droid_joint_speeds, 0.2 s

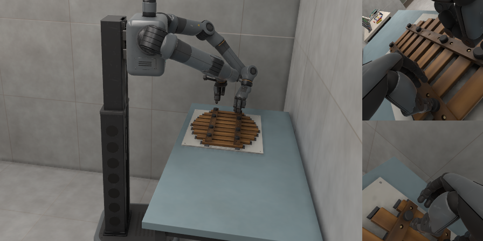R joints 70 -2 -86 51 -92 35 158, 418 295 104, 1 0 -100, 12 99 0, 33, tips 17 22 124, 26 71 125, 6 72 125, -13 40 66. L joints 73 51 -124 56 -15 61 46, 540 251 66, 1 3 -100, 40 91 3, 32, tips 15 -21 124, 26 -70 124, 6 -70 124, -13 -40 67. Torso joints 768. Base. Camera 188 -1777 814, 1 93 -38, 100 0 4

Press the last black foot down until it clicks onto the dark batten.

[0.04, 0.85, -0.05, 1.12, -0.01, 0.05, 0.05, 0.42, 0.001, -0.046, 0.000, 0.003, 0.044, 0.000, 0.000, 0.046, 0.000, 0.000, 0.000, 0.000, 0.08, 0.11, 0.00, 0.15, -0.04, -0.02, 0.04, 0.65, 0.002, -0.005, 0.002, 0.000, 0.000, 0.000, 0.000, 0.000, 0.000, 0.000, 0.000, 0.000, 0.001, 0.000, 0.000, 0.00]
